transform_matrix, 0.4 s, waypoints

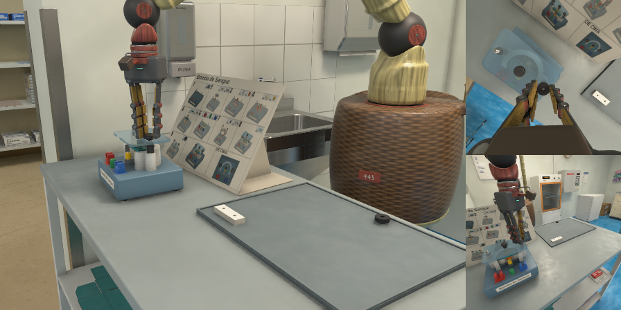R 629 -410 164, 0 0 -100, -34 94 0, 27. Camera 1337 393 401, -76 -58 -28, -61 79 0
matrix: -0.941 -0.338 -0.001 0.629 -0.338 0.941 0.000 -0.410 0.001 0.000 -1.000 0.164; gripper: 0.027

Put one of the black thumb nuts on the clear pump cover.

matrix: -0.927 0.376 0.002 0.629 0.376 0.927 -0.006 -0.409 -0.004 -0.005 -1.000 0.164; gripper: 0.017
